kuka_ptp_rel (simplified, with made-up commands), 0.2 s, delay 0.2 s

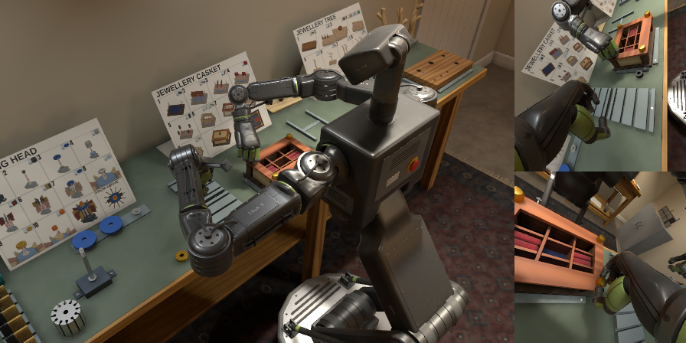R joints 80 -3 -88 53 118 -91 -105, 430 90 80, 1 7 -100, -93 36 2, 9, tips 17 30 107, 18 63 108, 6 43 74, -10 40 66, -21 39 60. L joints 107 95 -106 124 105 -58 -26, 353 324 159, 0 -1 -100, -64 77 -1, 16, tips 17 -25 107, 18 -69 107, 6 -43 74, -10 -41 66, -21 -39 60. Torso joints 390. Base. Camera -510 877 1125, 56 -49 -67, -66 -75 -1

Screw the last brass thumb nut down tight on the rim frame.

R: PTP_REL {A1 0.58, A2 7.12, A3 -2.41, A4 12.38, A5 -5.34, A6 16.01, A7 23.96}
R: GRIP(0.0)
R: SET_thumb({thumb_x 0.1, thumb_y 1.1, thumb_z 0.2})
R: SET_index({index_x -0.6, index_y -2.2, index_z -0.7})
R: SET_middle({middle_x 0.0, middle_y 0.1, middle_z -1.7})
R: SET_ring({ring_x 0.0, ring_y 0.0, ring_z -1.7})
R: SET_little({little_x 0.0, little_y 0.0, little_z -1.4})
L: PTP_REL {A1 -0.07, A2 0.06, A3 -0.09, A4 -0.07, A5 0.03, A6 0.10, A7 -0.19}
L: GRIP(15.9)
